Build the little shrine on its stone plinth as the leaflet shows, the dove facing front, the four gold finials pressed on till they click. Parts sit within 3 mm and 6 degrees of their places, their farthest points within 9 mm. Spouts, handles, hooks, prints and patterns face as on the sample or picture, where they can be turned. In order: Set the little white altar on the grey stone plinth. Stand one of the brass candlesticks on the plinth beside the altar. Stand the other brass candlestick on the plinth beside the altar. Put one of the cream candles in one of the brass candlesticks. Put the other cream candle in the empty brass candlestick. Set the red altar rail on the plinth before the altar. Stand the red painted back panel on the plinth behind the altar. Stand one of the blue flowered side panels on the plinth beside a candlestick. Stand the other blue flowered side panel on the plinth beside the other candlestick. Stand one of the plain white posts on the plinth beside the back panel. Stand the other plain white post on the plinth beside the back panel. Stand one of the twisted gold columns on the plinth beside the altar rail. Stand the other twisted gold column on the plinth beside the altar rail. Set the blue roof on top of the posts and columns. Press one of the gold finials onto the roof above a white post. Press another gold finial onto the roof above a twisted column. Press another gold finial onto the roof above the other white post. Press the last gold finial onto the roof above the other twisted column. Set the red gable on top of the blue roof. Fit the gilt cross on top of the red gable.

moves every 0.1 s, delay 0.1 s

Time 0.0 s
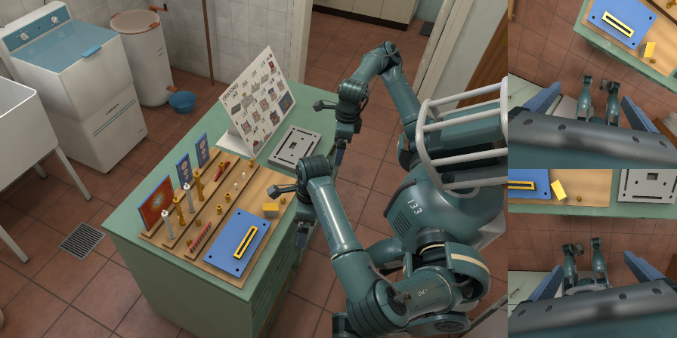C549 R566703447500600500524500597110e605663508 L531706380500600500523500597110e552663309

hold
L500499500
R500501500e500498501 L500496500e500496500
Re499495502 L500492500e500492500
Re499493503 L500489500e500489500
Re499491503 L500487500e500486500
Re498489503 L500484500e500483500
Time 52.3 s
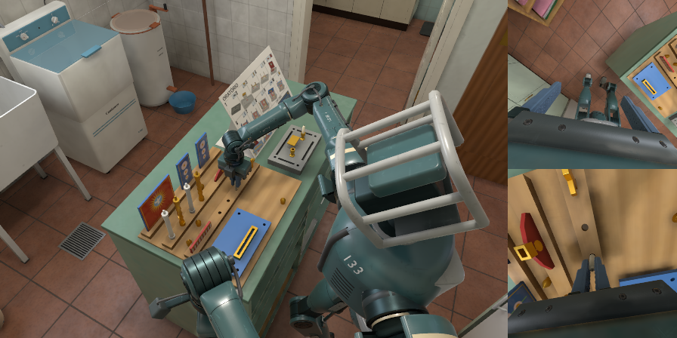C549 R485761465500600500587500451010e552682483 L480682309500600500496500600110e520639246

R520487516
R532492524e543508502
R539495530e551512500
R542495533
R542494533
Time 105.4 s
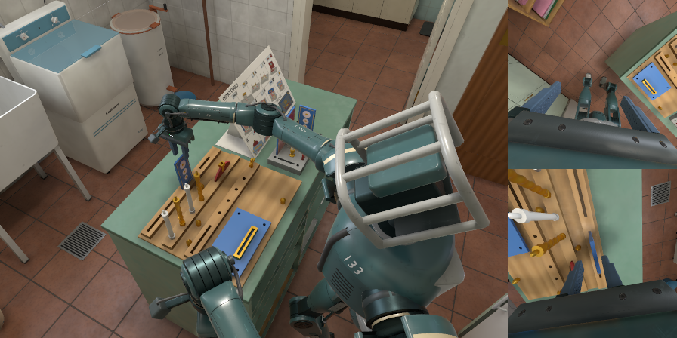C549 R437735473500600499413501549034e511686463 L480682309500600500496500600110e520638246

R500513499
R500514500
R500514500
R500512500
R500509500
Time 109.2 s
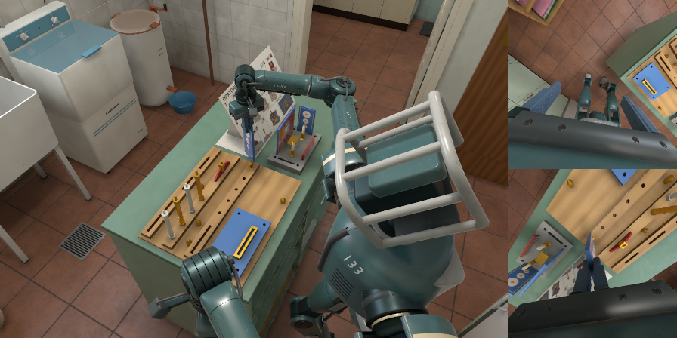C549 R501721491503600497415501448007e572678483 L480682309500600500496500600110e520638246

R540510512499482499500
R540510512499482499500
R539511512499482499500
R537512511499482500500
R534512510499484500500e527500490
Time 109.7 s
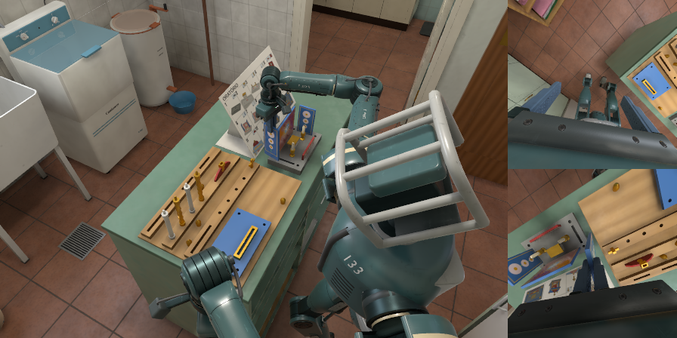C549 R523728497504600497439500421007e591674478 L480682309500600500496500600110e520638246

R528512508499487500500
R519512506500490500500
R513511504500493499500
R508509502500496499500
R505508502500498500500
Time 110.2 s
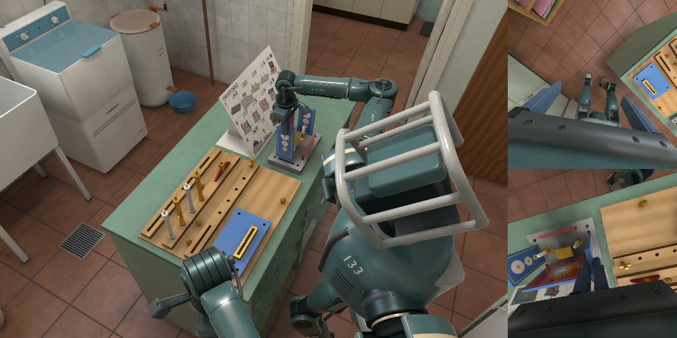C549 R531733499505600497450500413007e598674475 L480682309500600500496500600110e520638246

R503506501
R501504500
R500503500
R500502500
hold
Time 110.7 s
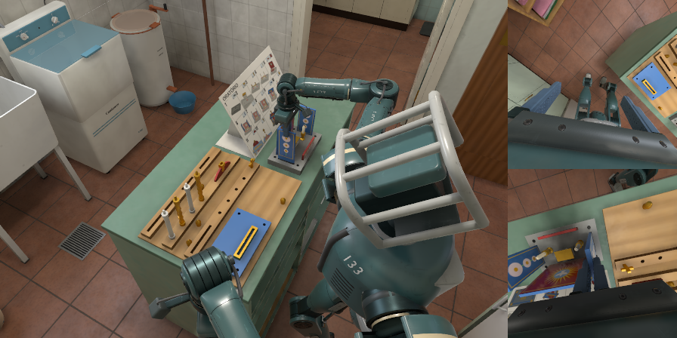C549 R532736500505600497451500413007e599674475 L480682309500600500496500600110e520638246

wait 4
R501500500500499500500
R501501499499499499500
R501502499499499500500
R499503500500499501500
R500503500501500502500
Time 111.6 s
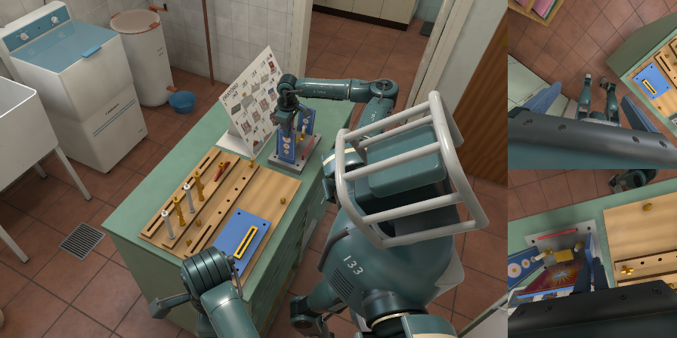C549 R532737499505600497452499412007e599674474 L480682309500600500496500600110e520638247

R501503499502500503500
R503503498501500503500
R503503498501500503500
R502504498501500502500
R501504499
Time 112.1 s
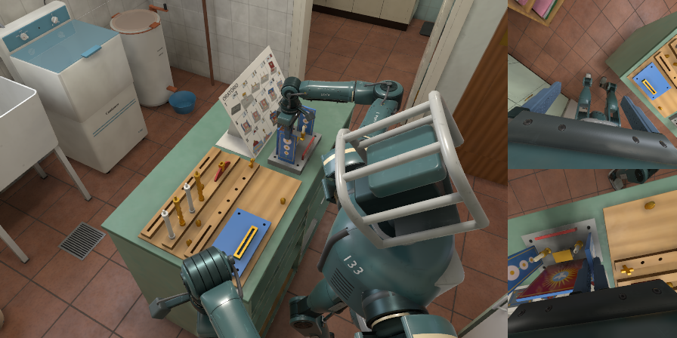C549 R534739499500600499452500412007e603675473 L480682309500600500496500600110e520638247

R500504500e501504500
R500505500
R501506500
R501505499
R501503499
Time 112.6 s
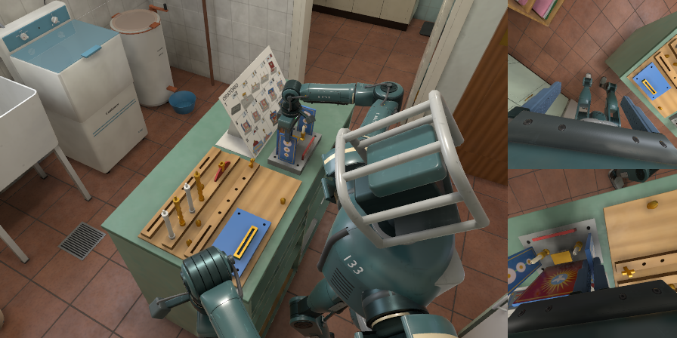C549 R534741499500600499452500412007e603676473 L480682309500600500496500600110e520638246

R500502500
hold
hold
R500501500
R500500500500500500513
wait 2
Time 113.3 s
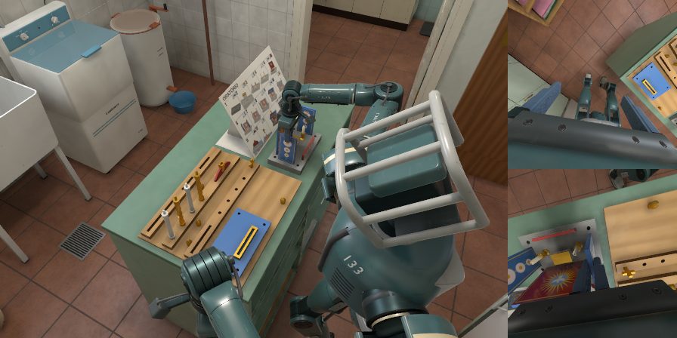C549 R534741499500600500452500412018e603676473 L480682309500600500496500600110e520638246

hold
R500499500
R500493500
R500484500
R498475498500499500500
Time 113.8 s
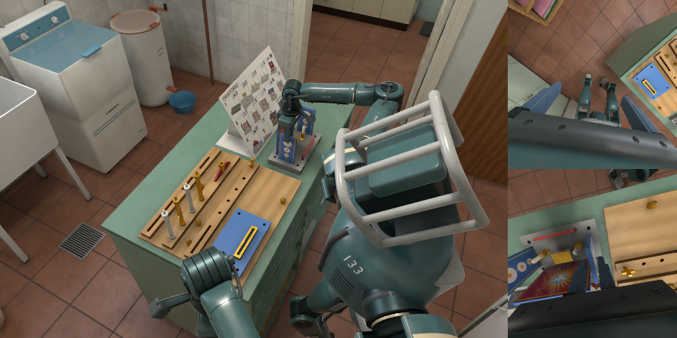C549 R534738499500600500452500412020e603675472 L480682309500600500496500600110e520638246

R493472495500498500500
R478478485500495500500e485502508
R464488475500491500503e475505513
R455495469500488500500
R453499467499488500500
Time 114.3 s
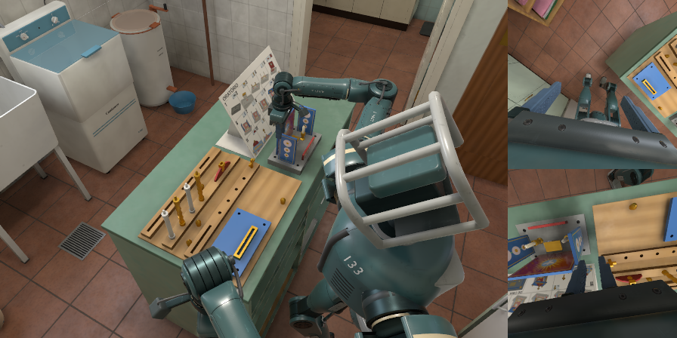C549 R520729490500600500463500407023e594675477 L480682309500600500496500600110e520639247

R453500466499488500500
R453501467500488500500
R453501467500488500500
R453501467500488501503
R453500467500488501500
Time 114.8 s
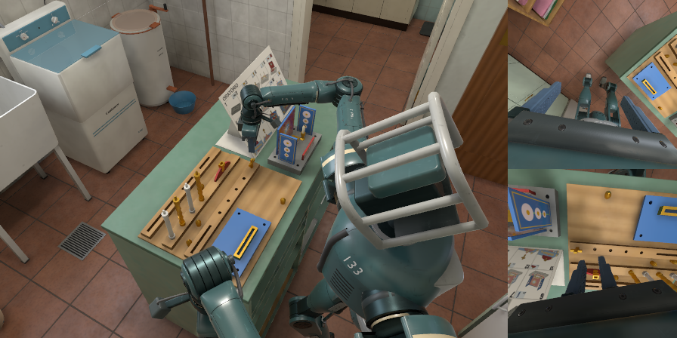C549 R495729473500600499484500401026e568678483 L480682309500600500496500600110e520639247

R454498467500488500500
R454497468500488500500e446508495
R453495468500488501500e447505491
R453493468500489501500e446504485
R454492468500489500500e447503481
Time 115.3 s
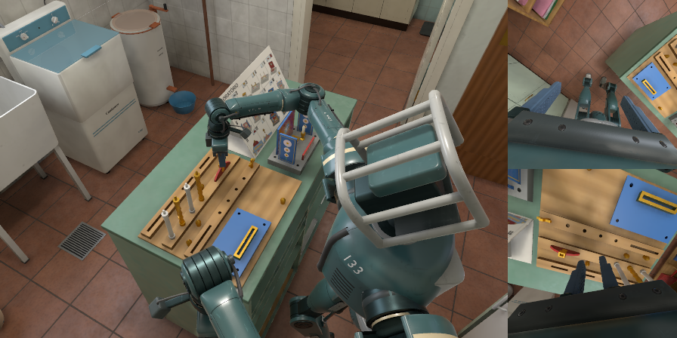C549 R469726456500600499506499400026e539682480 L480682309500600500496500600110e520638246

R455493469500488500500e451501478
R457494470500489501500
R464498475500491501500
R472502481500493501500
R481505487500495501500
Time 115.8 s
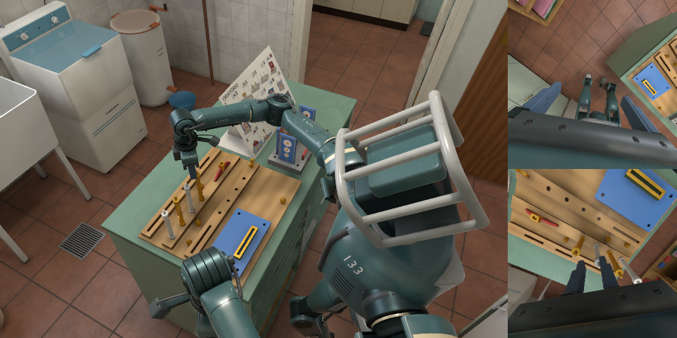C549 R449725442501600499524499403026e517683469 L480682309500600500496500600110e520638246

R488507492500497501500
R494507496
R498506498500499500500
R499504500
R500503501
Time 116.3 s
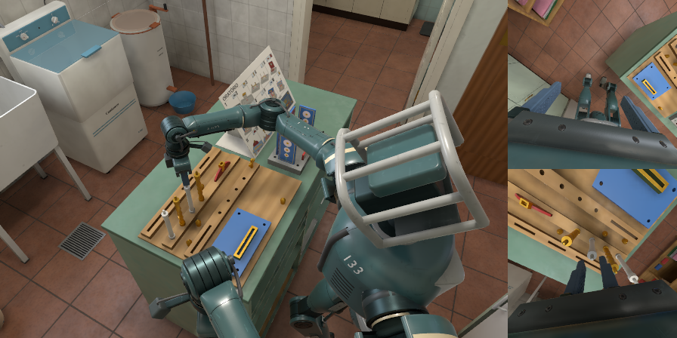C549 R445728440500600499527499404026e514684466 L480682309500600500496500600110e520638246

hold
R500500500
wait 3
R500504500
R500508500501500500500
R500512500
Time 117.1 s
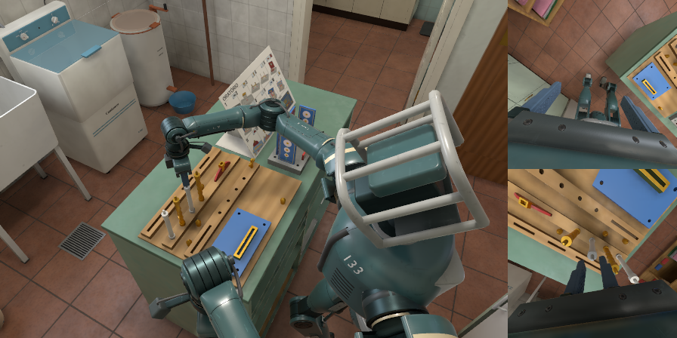C549 R445729440500600499527499404026e514685466 L480682309500600500496500600110e520638246

R500513500
R500512500
R500509500
R500505500
hold
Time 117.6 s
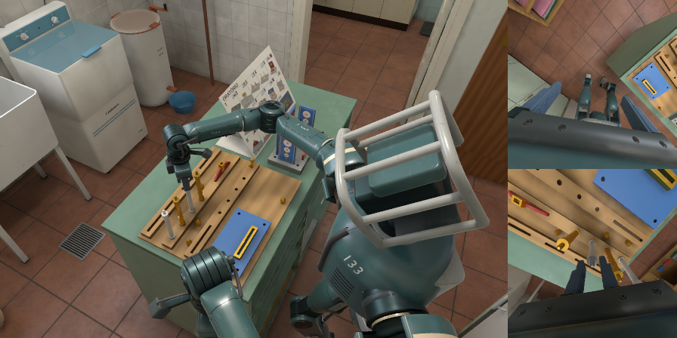C549 R445735440500600500527500404026e514686466 L480682309500600500496500600110e520638246

hold
R500500500500500500474
hold
hold
hold
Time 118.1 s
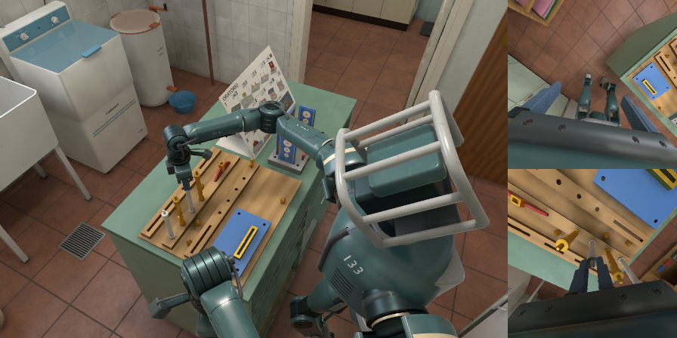C549 R445735440500600500527500404008e514687466 L480682309500600500496500600110e520638246

hold
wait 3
R500499500
R500495500
R500490500
R501486499
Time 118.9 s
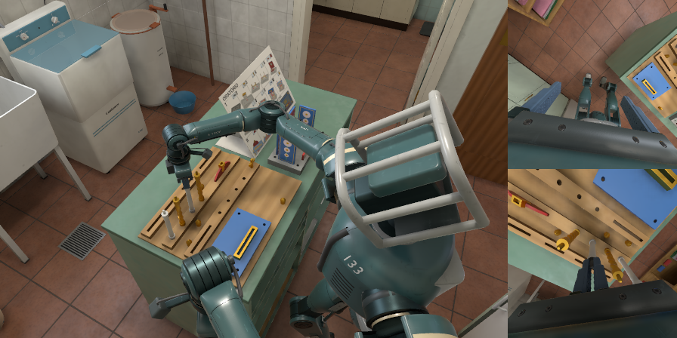C549 R445733440500600500527500404007e514686466 L480682309500600500496500600110e520638246

R504484498
R516483500
R528482505
R534483520
R536486534
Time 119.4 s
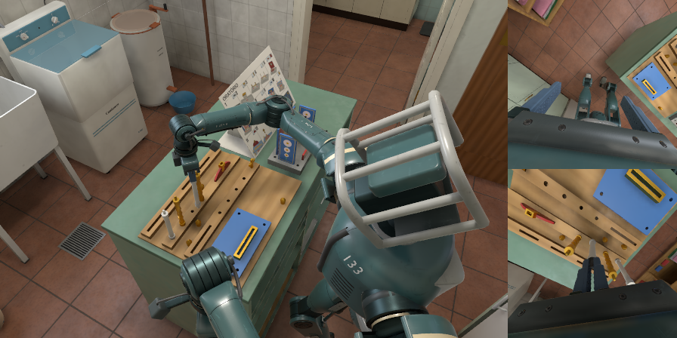C549 R457723445500600500527500404007e522683472 L480682309500600500496500600110e520638246

R534490543
R531493547
R529493548
R529493548
R529494548
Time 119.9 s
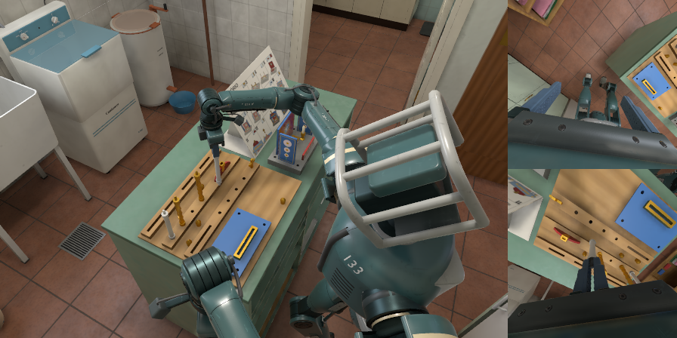C549 R472719467500600500527500404007e544681481 L480682309500600500496500600110e520638246

R529494548
R530495548
R531496548
R532497548
R532498547e528499502
